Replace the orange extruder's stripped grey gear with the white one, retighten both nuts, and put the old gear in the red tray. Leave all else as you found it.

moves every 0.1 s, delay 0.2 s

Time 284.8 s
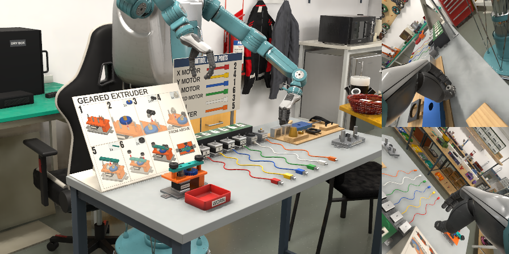C515 R510567676500600500583500444038t515520624i521573625m504574625e443464689 L606639791500600500553500585012t515470625i521442626m504444626e574553844

Lt500491498i500508499m500500499
Lt500490497i500508498
L500497500m500502499
L500492500
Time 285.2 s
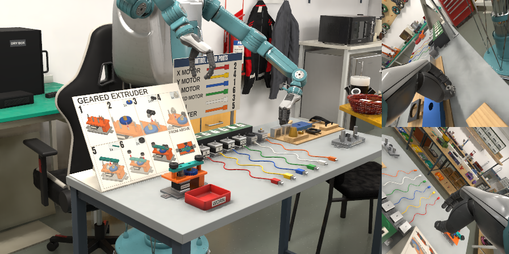C515 R510567676500600500583500444038t515520624i521573625m504574625e443464689 L606639791500600500553500585009t515469625i521444626m504446625e574553844

L501485500t503490498i499508497
L500479500t503489497
L500478500i499509497m501503499e508485516
L500481500
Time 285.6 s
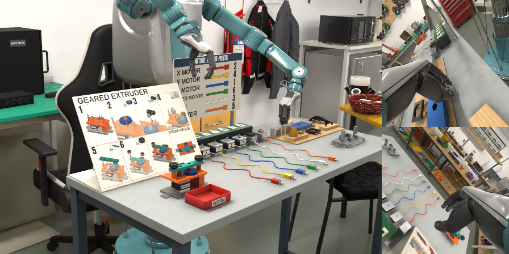C515 R510567676500600500583500444038t515520624i521573625m504574625e443464689 L606635791500600500553500585008t514468625i522444626m504446625e576551848

L500488500
L499495500t502491498i499508497
hold
hold
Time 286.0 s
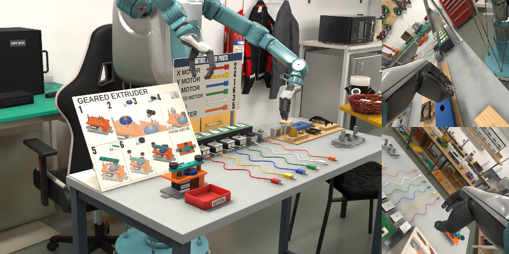C515 R510567676500600500583500444038t515520624i521573625m504574625e443464689 L606628791500600500553500585008t515468624i522444626m505446625e578547853

R507500505e503503498 L501493499500498500500m500502499
R515500511e507506495 L501483497500496500500
R523500518e512509493 L503469495500493500500
R528499522e517512492 L504457492500489500500
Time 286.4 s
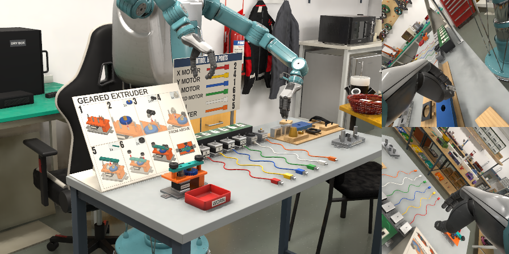C515 R512567677500600500583500444038t515520624i521573625m504574625e443464688 L606626791500600500552500586009t515469625i521444626m505446625e578546854

R531500524e520514491 L503450490500487501500
R531500524e523515492 L501448487500487501500t503489497
R531500525e524515493 L500449483500486500500t503488497i499508497m500503498
R531499524e525516494 L499450479500485500500t503487496i499509497
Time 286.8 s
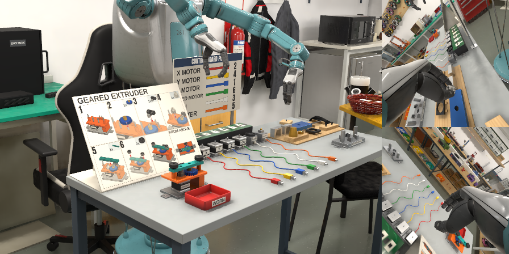C515 R523567686499600500583501444038t515520624i521573625m504574625e450469686 L608608788500600500538500593009t515469625i521444626m504446625e581537862

R531500524e527516496 L498453475500485501500
R532500524e529517498 L496456471499485501500
R531500524e528518499 L493459466499485500500t502490498
R529500523e527516501 L491463462500485500500t502491498i499509497
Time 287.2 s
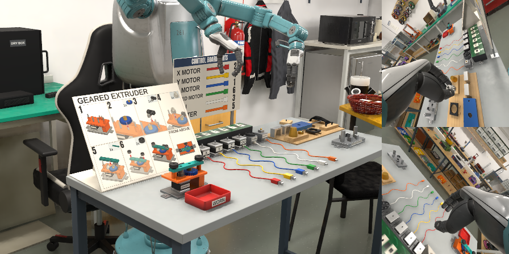C515 R536567697499600500583501444038t515520624i521573625m504574625e462475684 L607588778500600500517500598008t516468624i521443626m504446625e583527865

R522500518e520514501 L490467458500485501500t502490498i499510497
R515500511e511514498 L489471457500485500500i499508497m500502499
R507500505 L489477460500487500500t501491497
L490482464499489500500
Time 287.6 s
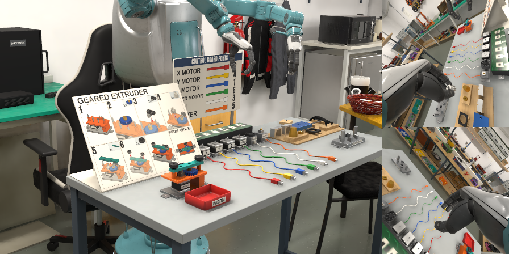C515 R547567706499600500583501444038t515520624i521573625m504574625e473482684 L604573762500600500496500600008t516469625i521444626m504447625e586519857

L493490475499492500500
L496494485500495500500
L498498493500498500500
hold
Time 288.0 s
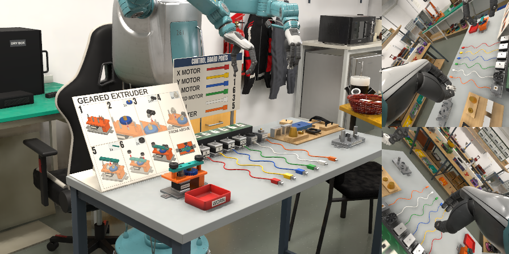C515 R548567706500600500583500444038t515520624i521573625m504574625e474484684 L600566749500600500481500598008t516469625i521444626m504447625e587515845

hold
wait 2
B500497499
B500491498
B499484496
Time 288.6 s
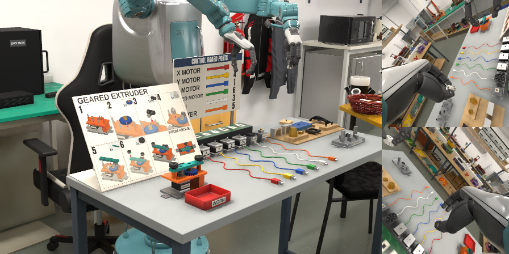C515 R548567706500600500583500444038t515520624i521573625m504574625e474484684 L600566748500600500480500598008t516469624i521444626m504447624e587514843

B499478494
B499472492
B499466490
B498460489
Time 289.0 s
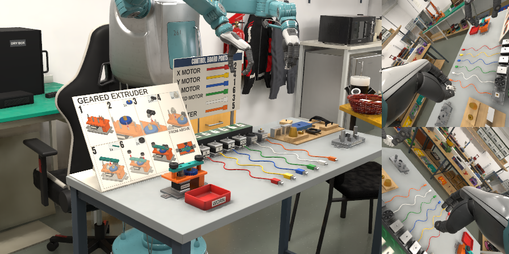C515 R543567701500600500582500443038t515520624i521573625m504574625e469484679 L596566741500600500482500598008t516469624i521444626m504447624e584514837

B498455488
L498499499 B497451486
B497446485
B497442484
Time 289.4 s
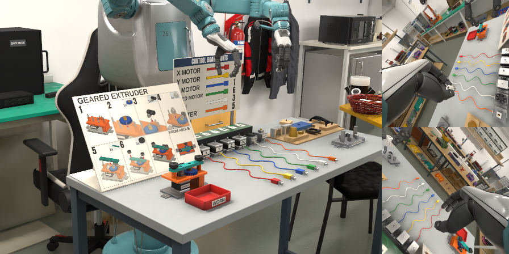C515 R530567685500600500580500441038t515520624i521573625m504574625e455484665 L584566724500600500485500599008t516469624i521444626m504447624e575514819

B497438483
B497435482
B496433481
B496431481
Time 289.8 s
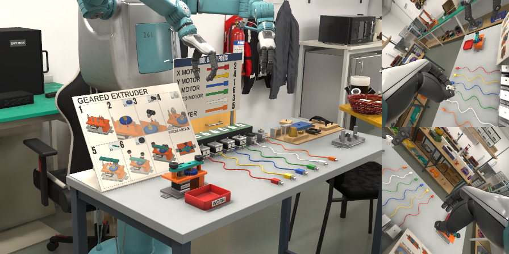C515 R509567662500600500577500437038t515520624i521573625m504574625e433484646 L564566698500600500490500599008t516469624i521444626m504447624e560514794

B496429481
B496428480
B496428480
B496428480
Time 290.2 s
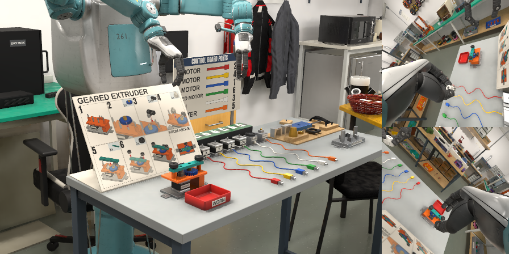C515 R482567636500600500574500432038t515520624i521573625m504574625e405484625 L539566669500600500496500600008t516469624i521444626m504447624e541514765

B496429480
B496430480
B497432481
B497434482
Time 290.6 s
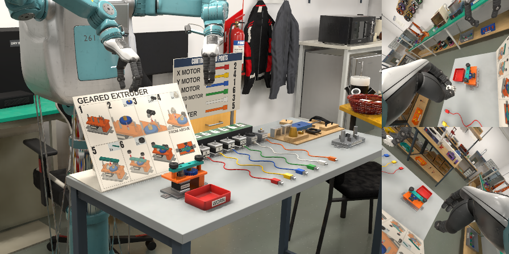C515 R452567610500600500569500428038t515520624i521573625m504574625e375484604 L511566640500600500502500600008t516469624i521444626m504447624e519514736

B497438483
B497441484
B497445485
B497449486
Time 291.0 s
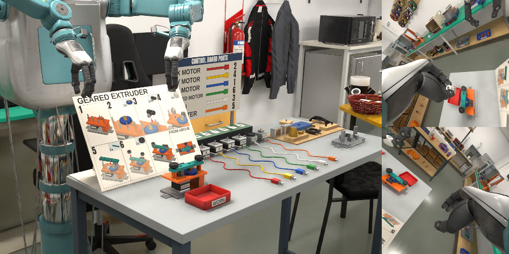C515 R424567589500600500565500424038t515520624i521573625m504574625e346484587 L484566614500600500507500600008t516469624i521444626m504447625e497514710

Lt500491498 B498454487
B498459489
B498465490
B499471492
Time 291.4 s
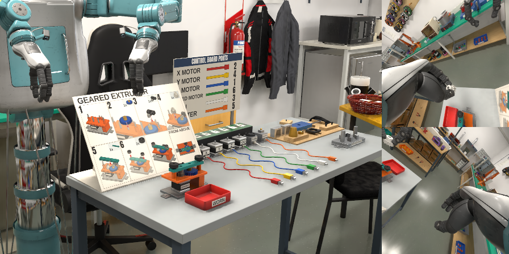C515 R400567573500600500562500421038t515520624i521573625m504574625e323484574 L462565596500600500512500599008t516469624i521444626m504447625e480514691

B499477493
B499483495
B500489497
hold
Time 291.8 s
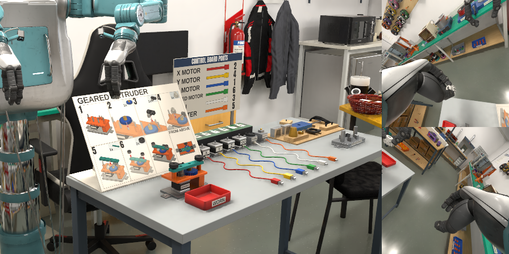C515 R386567564500600500560500420038t515520624i521573625m504574625e309484568 L449565586500600500514500599009t515469625i521444626m504447625e469514680

hold
hold
hold
hold
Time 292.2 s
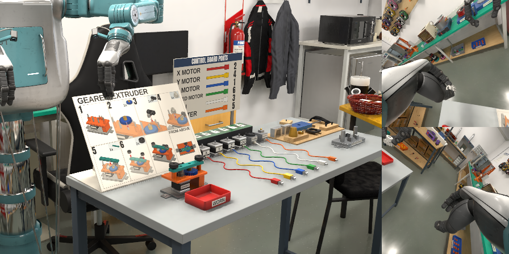C515 R384567562500600500559500419038t515520624i521573625m504574625e306484566 L446566583500600500515500599009t515469625i521444626m504447625e466514678

hold
hold
hold
B500499501
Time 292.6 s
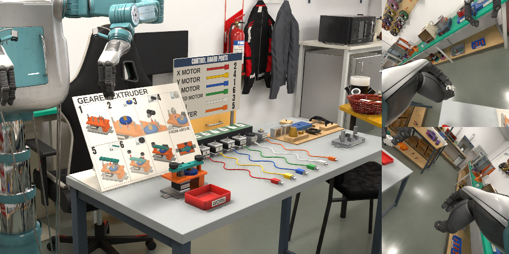C515 R384567562500600500559500419038t515520624i521573625m504574625e306484566 L446566584500600500515500599009t515469625i521444626m504447625e467514678

B501496505
B503491510
B504486516
Lt502490498 B506480521
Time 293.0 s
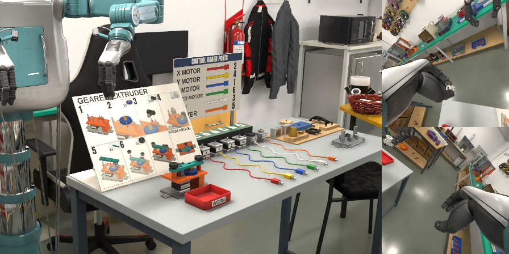C515 R384567562500600500560500420038t515520624i521573625m504574625e307484565 L447566584500600500514500599009t515469625i521444626m504447625e466514678

B507475527
B509471533
B511467538
B512462542
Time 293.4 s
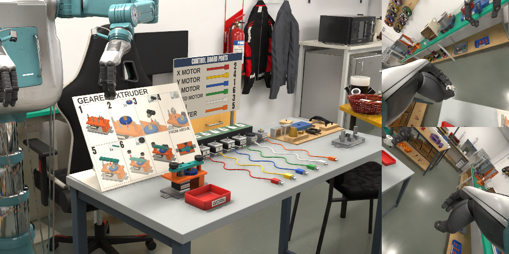C515 R386567558500600500565500424038t515520624i521573625m504574625e309484556 L447566584500600500508500600009t515469625i521444626m504447625e461514679

B513458547
B515454552
B517450556
B518447559
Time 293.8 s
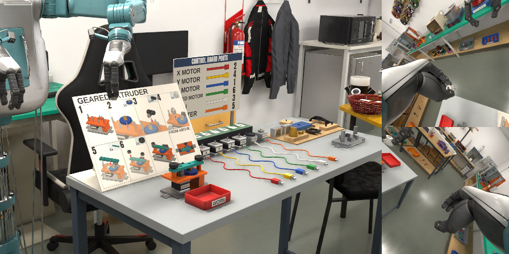C515 R392567551499600500574500433038t515520624i521573625m504574625e315484539 L449566584500600500495500600009t515469625i521444626m504447625e450514680

B519444563
B520441567
B521438570
B522436572
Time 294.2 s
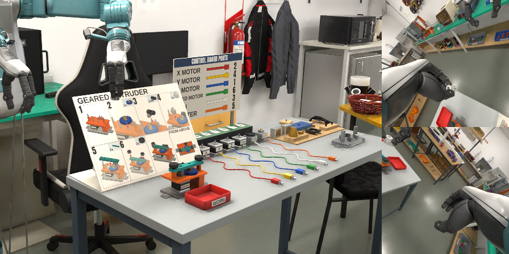C515 R401567541499600500585500447038t515520624i521573625m504574625e327484516 L451566583500600500477500597009t515469625i521444626m504447625e435514678

B523435574
B524433575
B524432577
B525431578
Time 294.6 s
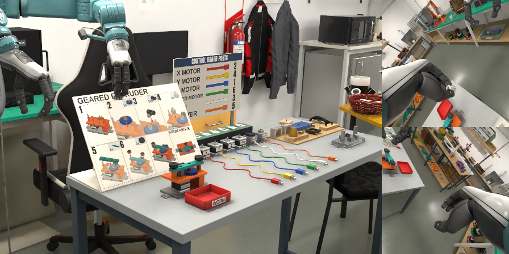C515 R413567531500600500594500467038t515520624i521573625m504574625e347484491 L453565584500600500457500590009t515469625i521444626m504447625e417514673

B525431579
B525431579
B524431578
B524431577
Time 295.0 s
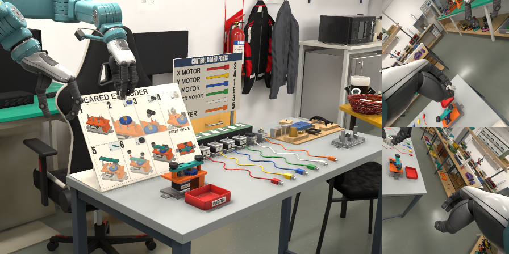C515 R430567524500600500600500490038t515520624i521573625m504574625e375484470 L456565585500600500436500577009t515469625i521444626m504447625e399514663

B524432577
B523434575
B523436573
B522438571
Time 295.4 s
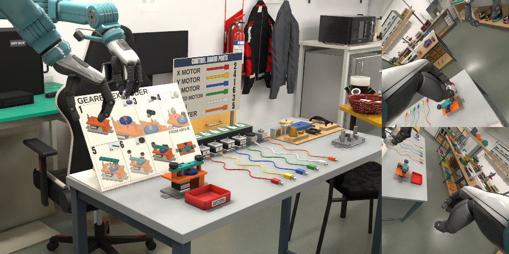C515 R447567522500600500599500514038t515520624i521573625m504574625e407484455 L458565587500600500420500560009t515469625i521444626m504447625e385514649

B521440568
B519443565
B518445561
B517449558
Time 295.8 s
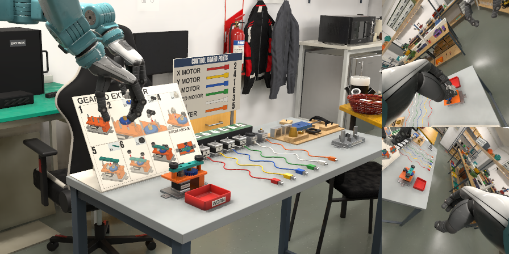C515 R463567523500600500594500535038t515520624i521573625m504574625e438484450 L460566589500600500409500541009t515469625i521444626m504447625e374514634

B516452554
B514456549
B513460544
B511465540
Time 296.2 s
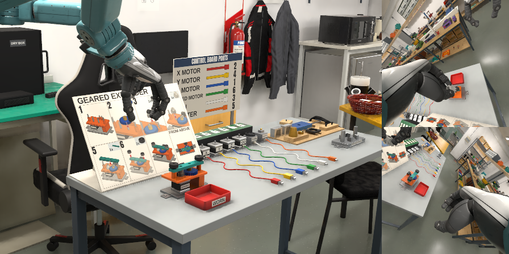C515 R476567527500600500586500551038t515520624i521573625m504574625e464484450 L461565591500600500403500524009t515469625i521444626m504447625e369514620

B510469535
B508473530
B506478524
B505484519
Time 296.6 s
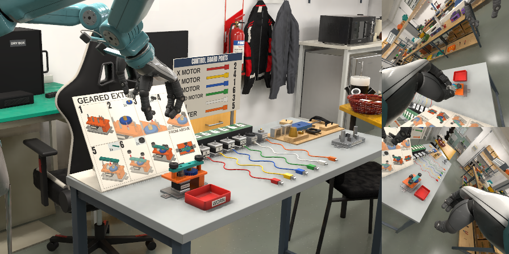C515 R484567530500600500579500561038t515520624i521573625m504574625e482484453 L461566592500600500401500512009t515469625i521444626m504447625e366514610

B503489513
B502493507
B501497503
B501496504
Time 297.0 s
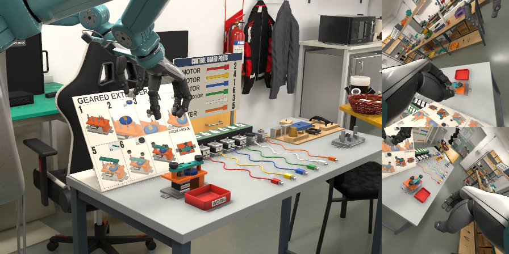C515 R488567533500600500575500566038t515520624i521573625m504574625e491484455 L461566593500600500400500506009t515469625i521444626m504447625e365514605

B501491510
B502485517
B503479522
B504474528
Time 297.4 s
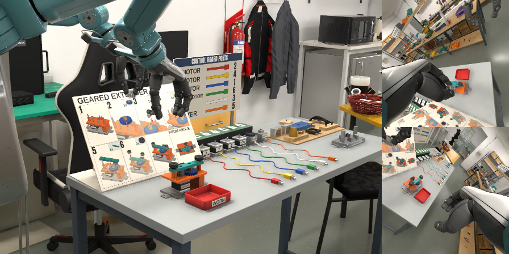C515 R488567534500600500574500568038t515520624i521573625m504574625e493484456 L461566594500600500400500504009t515469625i521444626m504447625e365514603

B505469534
B505465539
B506460544
B508456548
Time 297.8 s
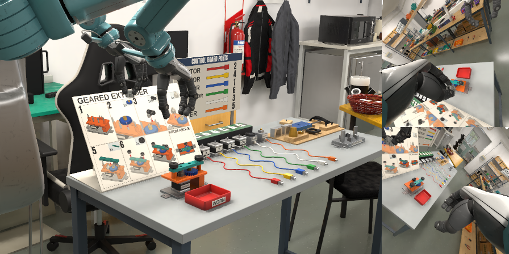C515 R493567536500600500568500573038t515520624i521573625m504574625e504484459 L460566593500600500400500496009t515469625i521444626m504447625e364514595

B509451553
B510447558
B510444562
B511441565
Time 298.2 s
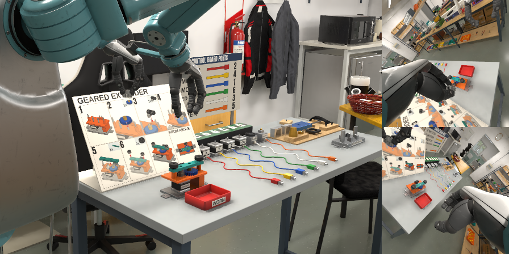C515 R499567540500600500557500582038t515520624i521573625m504574625e521484466 L458565592500600500402500481009t515469625i521444626m504447625e363514580

B512438569
B513436572
B513433574
B513431576
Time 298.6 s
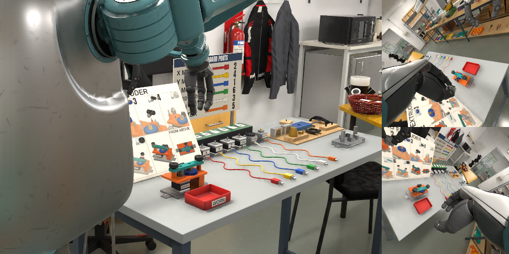C515 R506567548500600500539500592038t515520624i521573625m504574625e543484480 L456565591501600500407501462009t515469625i521444626m504447625e365514560

B514430578
B515429579
B515428579
B514428580
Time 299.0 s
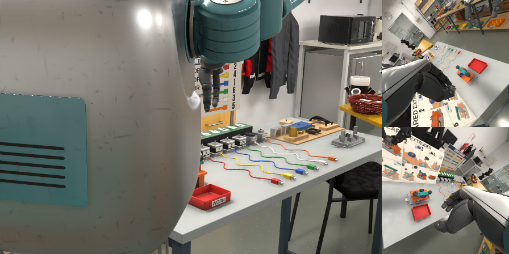C515 R513567559500600500517500599038t515520624i521573625m504574625e564484501 L454565589500600500419501442009t515469625i521444626m504447625e373514538

B514428580
B515429579
B515430578
B514431577
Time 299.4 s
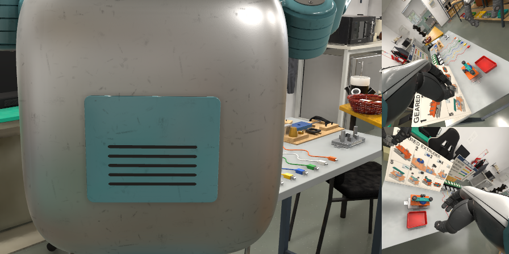C515 R517567572500600500492500600038t515520624i521573625m504574625e581484528 L453565587500600500435500424009t515469625i521444626m504447625e386514517

B513432575
B512435572
B512438569
B511440566
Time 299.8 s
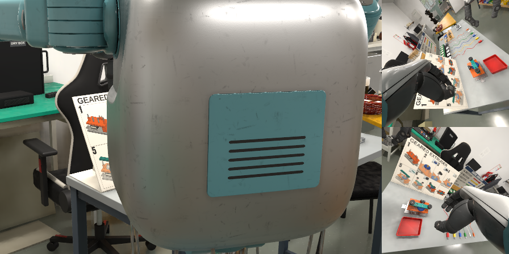C515 R518567585500600500469500595038t515520624i521573625m504574625e590484557 L452566584500600500455500411009t515469625i521444626m504447625e403514501

B511443563
B510447559
B509451555
B508454550
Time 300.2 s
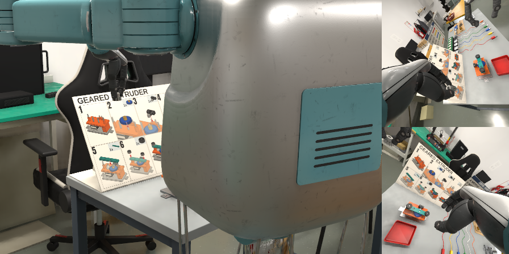C515 R516567596500600500450500587038t515520624i521573625m504574625e593484583 L452566582500600500474500403009t515469625i521444626m504447625e421514491

B507459545
B506464540
B505468535
B504473530
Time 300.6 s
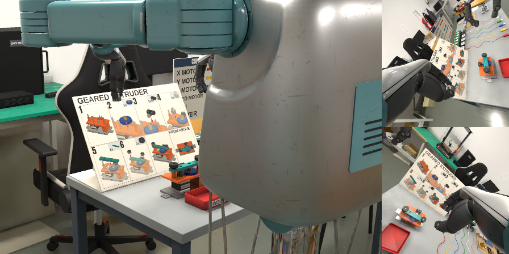C515 R514567604500600500437500578038t515520624i521573625m504574625e591484604 L452566581500600500489500401009t515469625i521444626m504447625e436514485

B503479524
B502484518
B501489512
B500494506
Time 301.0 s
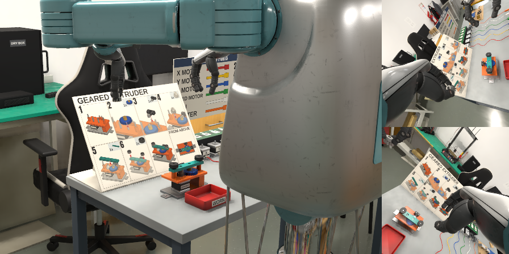C515 R511567609500600500430500572038t515520624i521573625m504574625e588484615 L452566579500600500499500400009t515469625i521444626m504447625e445514483

hold
hold
hold
hold
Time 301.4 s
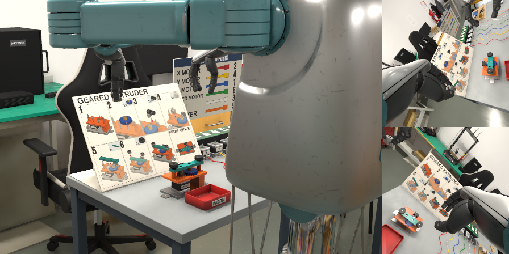C515 R511567610500600500429500570038t515520624i521573625m504574625e588484618 L452566579500600500501500400009t515469625i521444626m504447625e447514483

hold
R508502502500499500500
R518504504500498500500
R533508507500496500500
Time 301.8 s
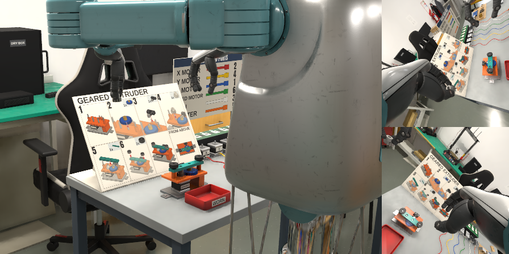C515 R511567610500600500429500570038t515520624i521573625m504574625e588484618 L452566579500600500501500400009t515469625i521444626m504447625e447514483

R546511510500494500500
R553513512500493500500e558509504
R554513512500493500500e561509499
R554514511500494500500e564513494
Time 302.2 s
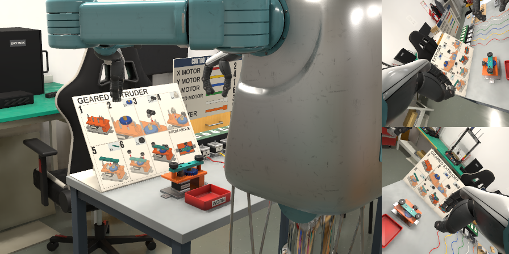C515 R523570613500600500425500566038t515520624i521573625m504574625e601486621 L452566579500600500501500400009t515469625i521444626m504447625e447514483

R553514510500494500500e567522488 Lt502489497i500507498m500501500
R550513510500494499500e569532482
R546511510500495499500e567543475
R540509510500496499500e564563466
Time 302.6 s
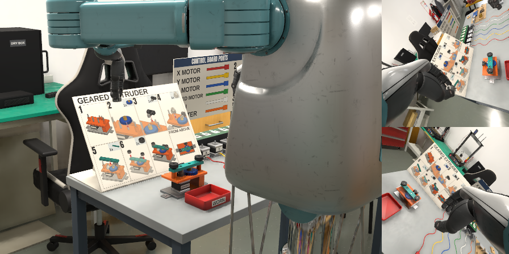C515 R546576618499600501419499559038t515520624i521573625m504574625e629492619 L452566579500600500501500400009t515469625i521444626m504446625e447514483

R529508506500496500500e550579461
R521507502499496500500e531573463
R518506502499496499500e517549470
R521506505500497499500e514528473
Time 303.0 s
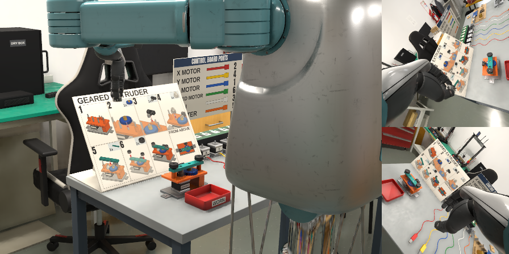C515 R563579622499600500415499553038t515520624i521573625m504574625e655518606 L452566579500600500501500400008t516468625i522443627m504446625e447514483

R523507506501497499500e515520473
R526511506501495499500e514515473
R517514505500495500500
R499516503500500500500
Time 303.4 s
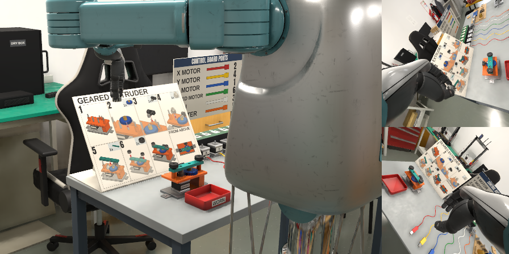C515 R571582624500600500413500549038t515520624i521573625m504574625e662534594 L452565579500600500501500400008t516468625i522443627m504446625e447514483

R482515500500504500500
R473511497500505500500
R471507496500504500500
R472506496500504500500e477509521 Lt503491498m500502499
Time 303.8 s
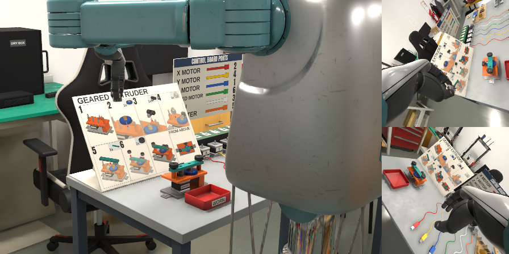C515 R572588625500600500412500548038t515520624i521573625m504574625e663535593 L452566579500600500501500400008t516468625i522443627m504446625e447514483

R466508496500505500500e469544507
R454511493500505500500e455565500
R445511492500505501500
R443511492501506501500 Li499509497
